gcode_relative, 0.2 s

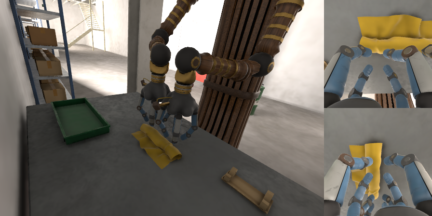R 567 6 878, 0 0 -100, -70 71 0, 45, tips 0 -31 179, 33 0 179, 0 33 179, -33 0 179. L 568 148 879, 0 0 -100, 70 -71 0, 44, tips 0 31 179, 34 0 179, 0 -33 179, -33 0 179. Base. Camera 939 468 1199, -61 -68 -40, -77 63 11

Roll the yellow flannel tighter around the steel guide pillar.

T1 G91 G1 X-10.2 Y1.0 Z-0.7 A0.1 B-0.1 C-0.5 S37.6
T1 M100 (thumb) 0.0 -1.1 0.1
T1 M100 (index) 0.2 0.0 0.3
T1 M100 (middle) 0.0 -1.1 0.2
T1 M100 (ring) 0.1 0.0 0.2
T2 G91 G1 X-9.0 Y0.1 Z-0.5 A0.0 B0.0 C-0.5 S37.9
T2 M100 (thumb) 0.0 0.3 0.1
T2 M100 (index) -1.1 0.0 0.2
T2 M100 (middle) 0.0 -0.2 0.3
T2 M100 (ring) 1.2 0.0 0.2
